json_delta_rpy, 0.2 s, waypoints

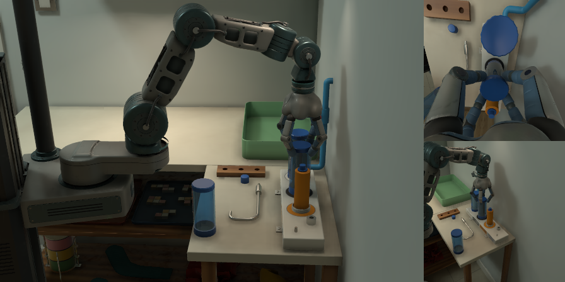R 631 -65 174, 0 0 -100, 56 -83 0, 51, tips 0 -35 157, 35 0 157, 0 36 157, -35 0 158. Base. Camera 150 -1413 812, 16 90 -40, 98 -19 -3

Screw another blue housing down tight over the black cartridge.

{"arm": {"position": {"x": 0.2, "y": -0.4, "z": 1.0}, "rotation": {"roll": -0.1, "pitch": 0.1, "yaw": -47.5}, "grip": 0.23, "thumb": {"thumb_x": 0.0, "thumb_y": 10.1, "thumb_z": -3.3}, "index": {"index_x": -14.3, "index_y": 0.0, "index_z": -5.0}, "middle": {"middle_x": 0.0, "middle_y": -14.8, "middle_z": -5.0}, "ring": {"ring_x": 16.0, "ring_y": 0.0, "ring_z": -5.4}}}
